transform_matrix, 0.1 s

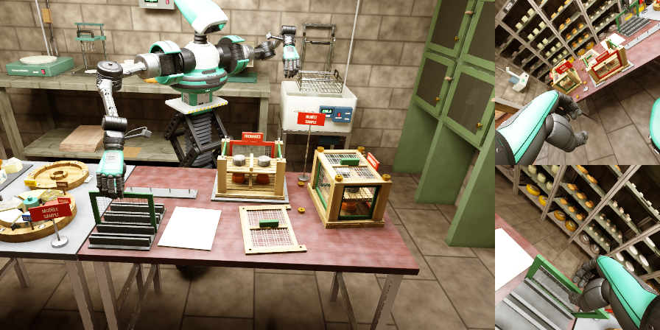R 490 -682 167, 0 -1 -100, 79 -61 0, 16, tips 15 32 125, 21 64 125, 4 62 125, -13 62 122, -28 64 110. L 323 306 384, 0 0 -100, -79 61 0, 32, tips 15 -24 124, 21 -70 125, 4 -70 125, -13 -71 122, -28 -73 109. Base. Camera 1419 -1028 766, -63 62 -47, 69 72 3
right matrix: 0.611 0.791 -0.004 0.490 0.791 -0.611 -0.007 -0.682 -0.008 0.001 -1.000 0.167; gripper: 0.016; thumb: 0.015 0.032 0.125; index: 0.021 0.064 0.125; middle: 0.004 0.062 0.125; ring: -0.013 0.062 0.122; little: -0.028 0.064 0.110
left matrix: -0.607 -0.794 -0.005 0.323 -0.794 0.607 0.001 0.306 0.002 0.005 -1.000 0.384; gripper: 0.032; thumb: 0.015 -0.024 0.124; index: 0.021 -0.070 0.125; middle: 0.004 -0.070 0.125; ring: -0.013 -0.071 0.122; little: -0.028 -0.073 0.109
base: 0.000 0.000 0.000

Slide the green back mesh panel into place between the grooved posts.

right matrix: 0.612 0.791 -0.002 0.490 0.791 -0.612 -0.006 -0.682 -0.006 0.002 -1.000 0.160; gripper: 0.007; thumb: 0.015 0.037 0.125; index: 0.021 0.060 0.125; middle: 0.004 0.057 0.125; ring: -0.013 0.057 0.122; little: -0.028 0.058 0.110
left matrix: -0.607 -0.794 -0.005 0.323 -0.794 0.607 0.001 0.306 0.002 0.004 -1.000 0.384; index: 0.021 -0.071 0.125; ring: -0.013 -0.070 0.122; little: -0.028 -0.072 0.109
